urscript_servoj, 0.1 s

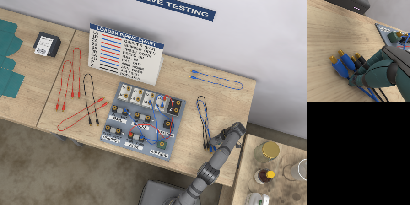R joints 22 49 1 67 20 96 -147, 469 -106 5, -1 -1 -100, -54 84 0, 0, tips 13 37 105, 14 44 106, 5 37 56. Torso joints 495. Base. Camera 30 143 1957, 28 7 -96, 29 -96 2
servoj([0.3802, 0.8510, 0.0107, 1.1633, 0.3488, 1.6706, -2.5736])
rq_move(255)
set_thumb([0.013, 0.037, 0.105])
set_index([0.014, 0.044, 0.106])
set_middle([0.005, 0.037, 0.056])
set_torso([0.495])
set_base([0.000, 0.000, 0.0000])

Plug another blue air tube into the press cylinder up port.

servoj([0.3878, 0.8416, 0.0084, 1.1832, 0.3453, 1.6648, -2.5859])
rq_move(253)
set_thumb([0.014, 0.048, 0.101])
set_index([0.016, 0.031, 0.101])
set_middle([0.005, 0.037, 0.054])
